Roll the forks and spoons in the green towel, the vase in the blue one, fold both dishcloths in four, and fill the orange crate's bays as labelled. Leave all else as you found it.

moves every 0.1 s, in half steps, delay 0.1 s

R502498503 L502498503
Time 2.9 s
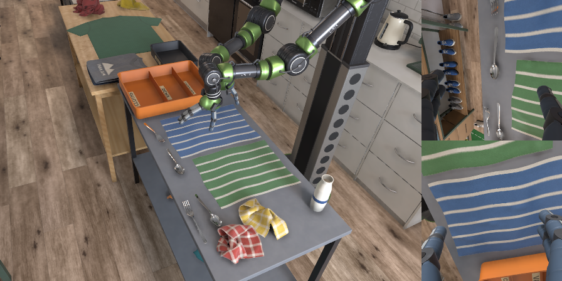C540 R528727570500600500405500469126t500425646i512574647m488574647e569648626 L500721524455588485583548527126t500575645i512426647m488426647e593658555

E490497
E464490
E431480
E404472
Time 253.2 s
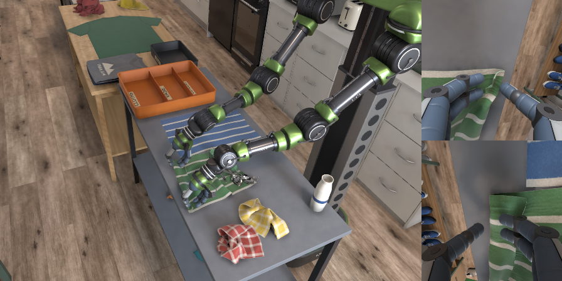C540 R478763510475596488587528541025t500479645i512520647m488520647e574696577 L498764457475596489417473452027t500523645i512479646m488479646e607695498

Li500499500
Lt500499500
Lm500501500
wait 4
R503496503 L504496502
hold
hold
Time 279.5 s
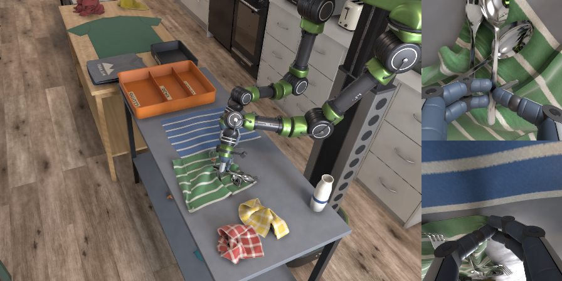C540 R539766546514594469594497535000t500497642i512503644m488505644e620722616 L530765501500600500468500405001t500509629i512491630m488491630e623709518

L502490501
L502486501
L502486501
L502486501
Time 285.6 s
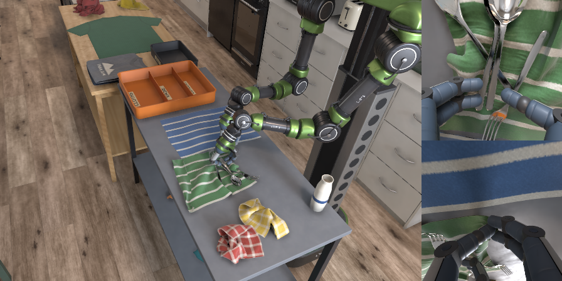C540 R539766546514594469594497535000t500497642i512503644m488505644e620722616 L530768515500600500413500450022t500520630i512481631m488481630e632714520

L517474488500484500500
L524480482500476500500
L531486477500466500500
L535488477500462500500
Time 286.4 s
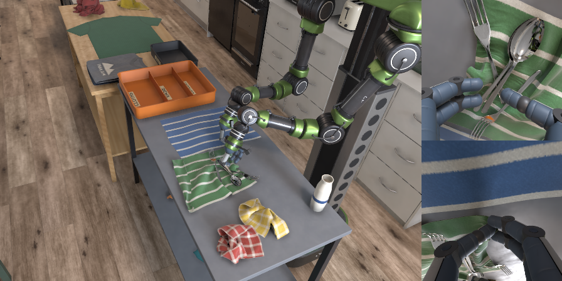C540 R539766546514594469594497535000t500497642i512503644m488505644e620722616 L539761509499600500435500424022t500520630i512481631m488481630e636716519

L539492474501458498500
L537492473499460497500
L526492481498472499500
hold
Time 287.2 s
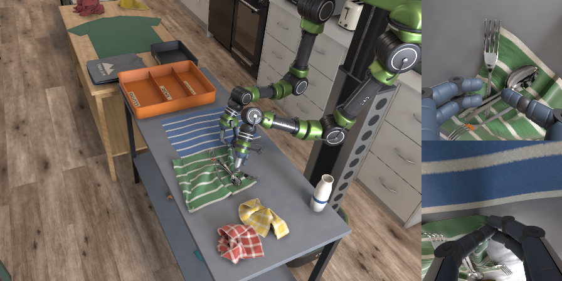C540 R539766546514594469594497535000t500497642i512503644m488505644e620722616 L547760503500600500461500408022t500520630i512481631m488481630e639717518

L504518502
L506526501500496500500
L506528501500494500500i500501500
L508526502
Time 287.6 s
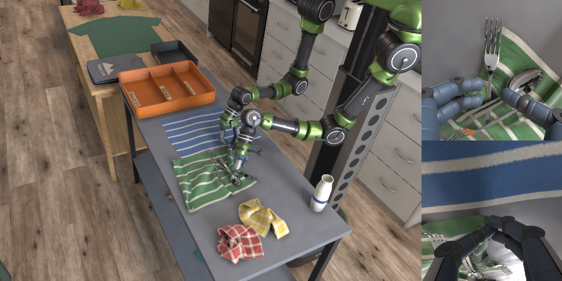C540 R539766546514594469594497535000t500497642i512503644m488505644e620722616 L547763503500600500463500407021t500519630i512482631m488482630e639717518

L505524503500496500500
L505522503500496500500
L504520502
L503518499
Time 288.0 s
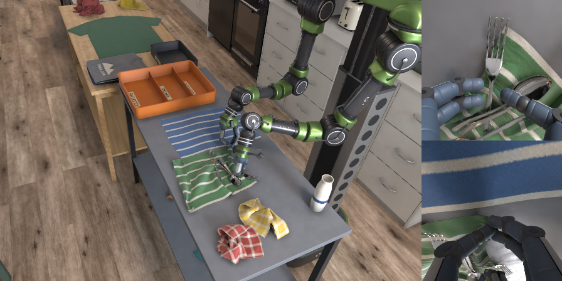C540 R539766546514594469594497535000t500497642i512503644m488505644e620722616 L548767503500600500466500406020t500519630i512482631m488482630e640717519

L503516499
L503514499
L502514501
L502510501
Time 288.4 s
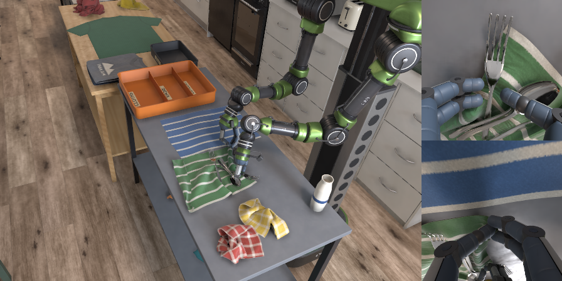C540 R539766546514594469594497535000t500497642i512503644m488505644e620722616 L548770503500600500466500406020t500519630i512482631m488482630e640717519

hold
hold
hold
Lt500495500i500505500m500505500
hold
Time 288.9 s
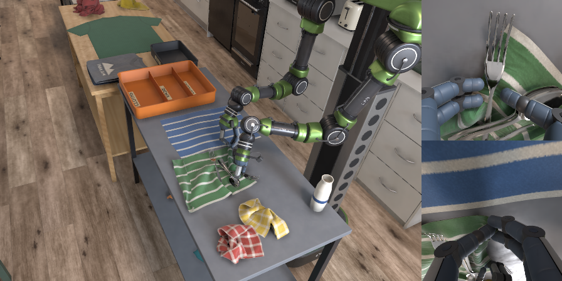C540 R539766546514594469594497535000t500497642i512503644m488505644e620722616 L548771503500600500466500406020t500519630i512482631m488482630e640717519

Lt500495500i500505500m500505500
Lt500495500i500505500m500505500
Lt500495500i500505500m500505500
Lt500495500i500505500m500505500
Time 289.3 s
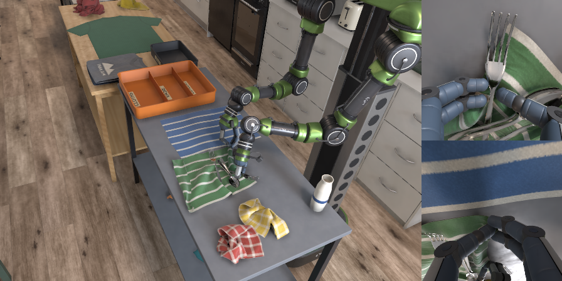C540 R539766546514594469594497535000t500497642i512503644m488505644e620722616 L548771503500600500466500406009t500513630i512487631m488487630e640717519

Lt500500499i500500499m500505500
Li500500499m500505500
Lt500500499m500506499
Lm500506500
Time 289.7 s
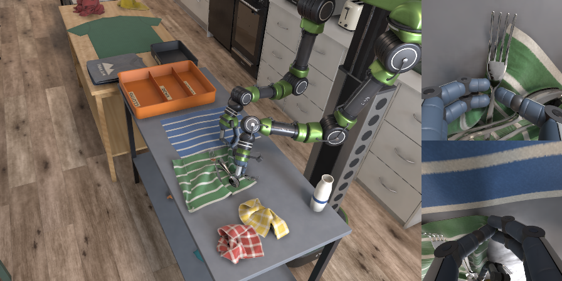C540 R539766546514594469594497535000t500497642i512503644m488505644e620722616 L548771503500600500466500406006t500513630i512489631m488491631e640717519

Lm500506499
Lt500498499i500501500m500502499
Lt500495497i500503499m500503497
Lt500493496i500505498m500504496
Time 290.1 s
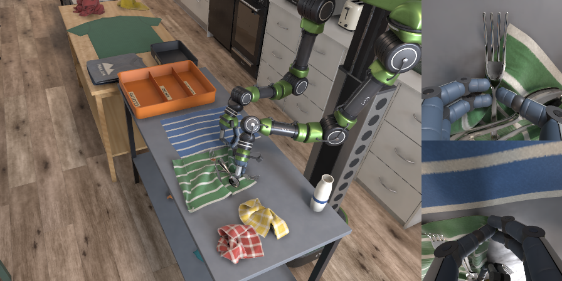C540 R539766546514594469594497535000t500497642i512503644m488505644e620722616 L548771503500600500466500406005t500513630i512489631m488494632e640717519

Lm500505497
Lt500496498i500503499m500503498
hold
hold
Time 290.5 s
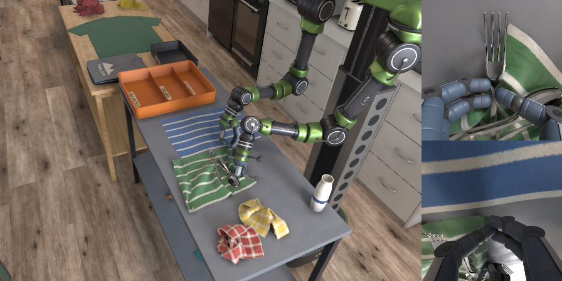C540 R539766546514594469594497535000t500497642i512503644m488505644e620722616 L548771503500600500466500406003t500512629i512490630m488494631e640717519

hold
L508500497
L513500495
L519498493
L520498494
L521498492
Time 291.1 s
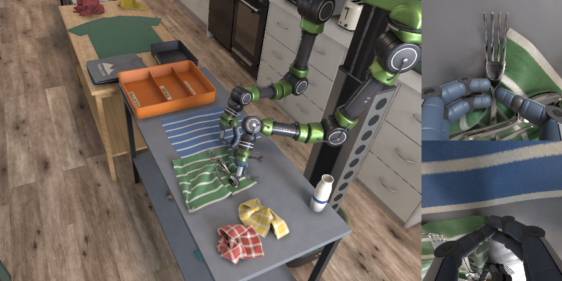C540 R539766546514594469594497535000t500497642i512503644m488505644e620722616 L549771503500600500466500406003t500512629i512490631m488494631e642718518

L523498493
L524498491
L526498492
L529498489
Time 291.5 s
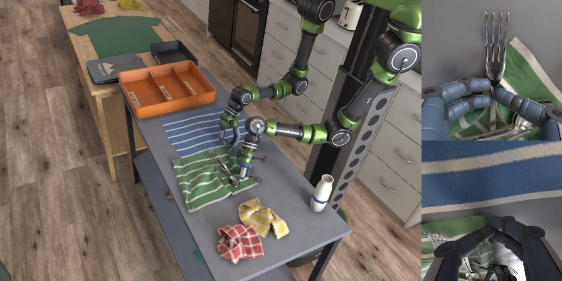C540 R539766546514594469594497535000t500497642i512503644m488505644e620722616 L553771501500600500466500406002t500511629i512490631m488494631e645719518

L531496490
L532498488t500499500i500502499
L532498488
L529496489
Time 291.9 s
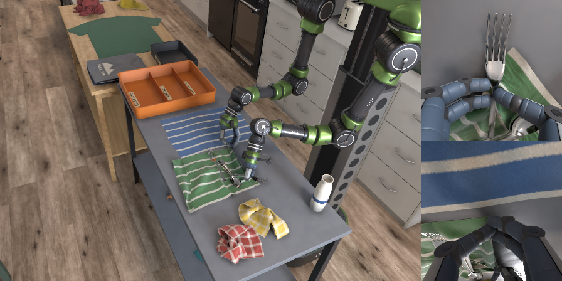C540 R539766546514594469594497535000t500497642i512503644m488505644e620722616 L558771500500600500466500406001t500510628i512490631m488494631e650720518

L526492492500502500500t500498500
L518486495500504500500t500498499i500502498m500503499
L511480496500506500500t500497499i500503498
L503474499500508500500m500503499
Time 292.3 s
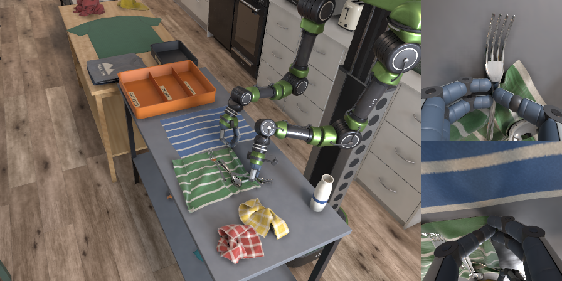C540 R539766546514594469594497535000t500497642i512503644m488505644e620722616 L562770498500600500465500406000t500510629i512491630m488495630e655721517

L500470500500510500500
L495470502500512500500
L489472504500514500500
L482478505500518500500
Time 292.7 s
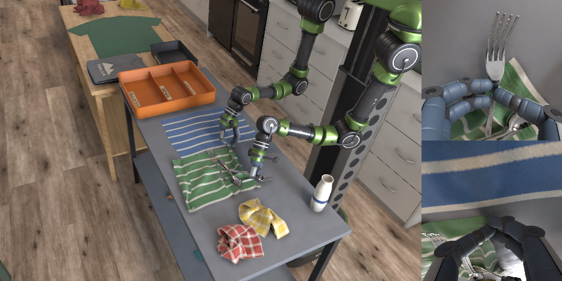C540 R539766546514594469594497535000t500497642i512503644m488505644e620722616 L562765498500600500460500409000t500510629i512491630m488495631e655721517

L475484506500522500500
L468492507500528500500
L464496507500530500500
L461496508500532500500
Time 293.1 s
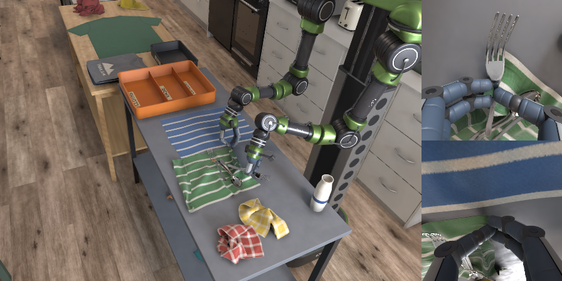C540 R539766546514594469594497535000t500497642i512503644m488505644e620722616 L558762499500600500448500415000t500510629i512491630m488495631e652720517

L461498508502532501500
L461496508501534503500
L463498509499534502500m500504498
L463498509499532502500t500496498
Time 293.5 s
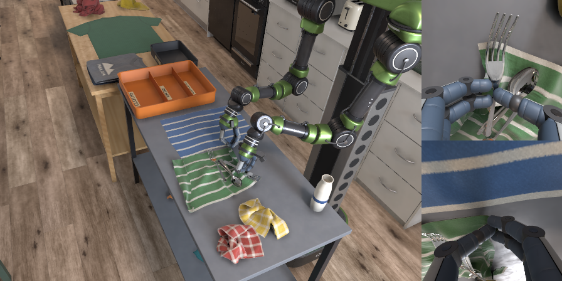C540 R539766546514594469594497535000t500497642i512503644m488505644e620722616 L551762500500600500432500427000t500510629i512491630m488495631e648719517

L462498511500532500500
L460496510500532500500i500503499
L461496508500534500500
L461496508502534501500
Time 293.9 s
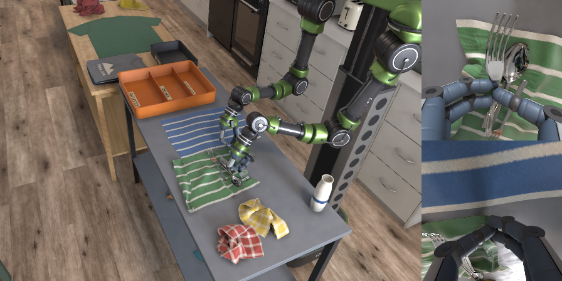C540 R539766546514594469594497535000t500497642i512503644m488505644e620722616 L544762502500600500419500442000t500510629i512492630m488495631e643718517

L464498507502530501500
L475498506501520503500t500495497
L489498504499510502500
hold
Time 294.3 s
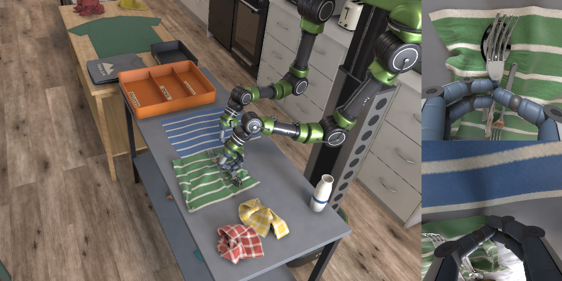C540 R539766546514594469594497535000t500497642i512503644m488505644e620722616 L537762503500600500409500458000t500510629i512492630m488495631e638716516

hold
hold
L486502498
L469504496
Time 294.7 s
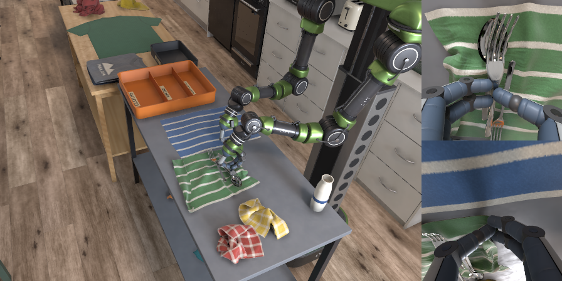C540 R539766546514594469594497535000t500497642i512503644m488505644e620722616 L536761503500600500409500459000t500510629i512492630m488495631e638716516

L458504496
L456506495500498500500
L454506494
L454504494
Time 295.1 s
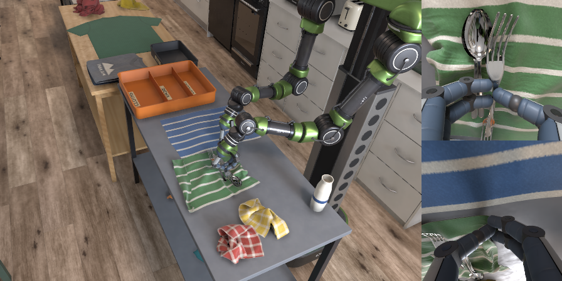C540 R539766546514594469594497535000t500497642i512503644m488505644e620722616 L530763502500600500409500459000t500510629i512492630m488495631e632714516

L458504496
L464506497500498500500
L475510497
L484512497
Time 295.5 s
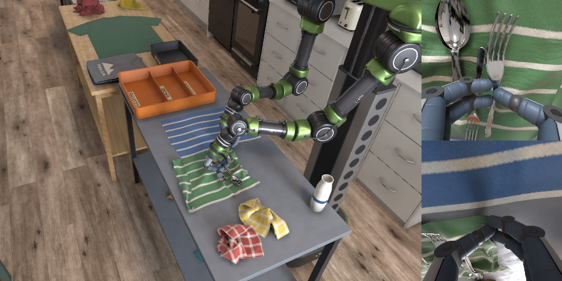C540 R539766546514594469594497535000t500497642i512503644m488505644e620722616 L522764502500600500409500458000t500510629i512492630m488495631e624710515

L494516499
L498514499
L502516501
L502516501
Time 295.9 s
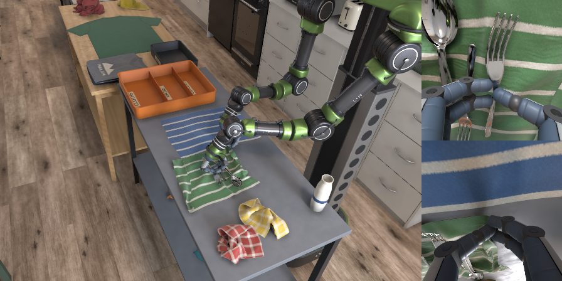C540 R539766546514594469594497535000t500497642i512503644m488505644e620722616 L519767501500600500409500458000t500510629i512492630m488495631e622709515

L502518501
L502516501
L503512499
Lt500496498
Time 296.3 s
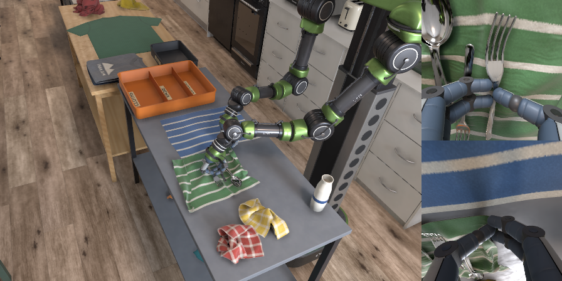C540 R539766546514594469594497535000t500497642i512503644m488505644e620722616 L519770501500600500409500458000t500510629i512491631m488495631e622709515

Li500504498
Lt500496498i500505497m500505497
hold
Lt500497499i500504498m500504498
Lt500499499i500501499m500502499
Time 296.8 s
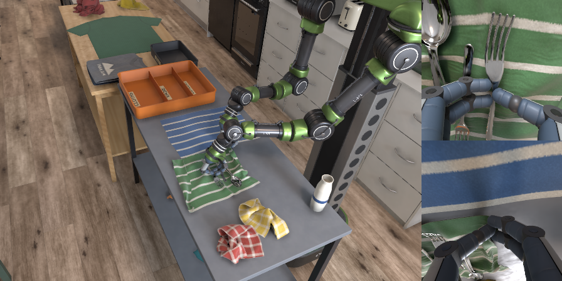C540 R539766546514594469594497535000t500497642i512503644m488505644e620722616 L519770501500600500409500458000t500509628i512491631m488495631e621708515

Lt500501500i500499500m500499500
Lt500502500i500498500m500498500
Lt500504501i500497500m500496500
Lt500505501i500496500m500495500
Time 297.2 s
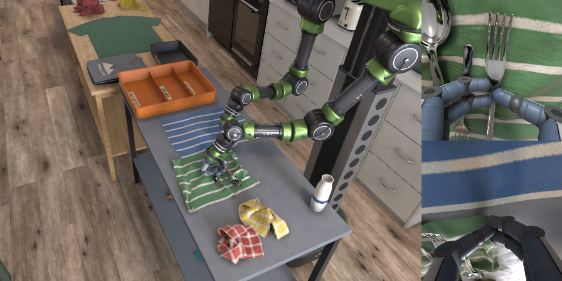C540 R539766546514594469594497535000t500497642i512503644m488505644e620722616 L519771501500600500409500458002t500510628i512489631m488493631e621709515

Lt500510501i500492500m500487500
Lt500507501i500494500m500490500
Lt500504501m500494500
hold
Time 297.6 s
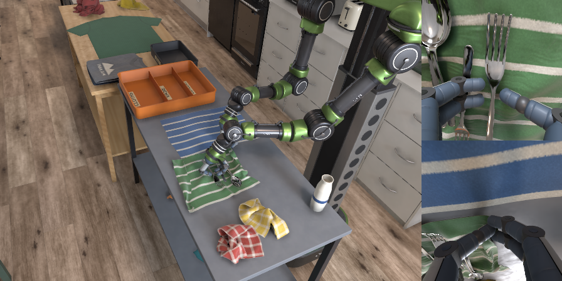C540 R539766546514594469594497535000t500497642i512503644m488505644e620722616 L520771501500600500409500458019t500519629i512483631m488483631e622709515

L502498501
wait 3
L502488501
L502478501
L503472503
L507474510
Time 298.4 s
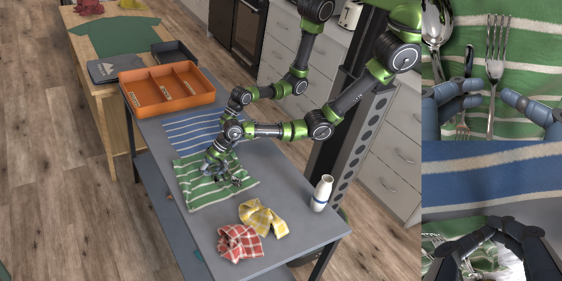C540 R539766546514594469594497535000t500497642i512503644m488505644e620722616 L519769501500600500409500458020t500519630i512482631m488482631e622709515

L509478519500502500500
L511484529
L513488539500504500500
L515492544
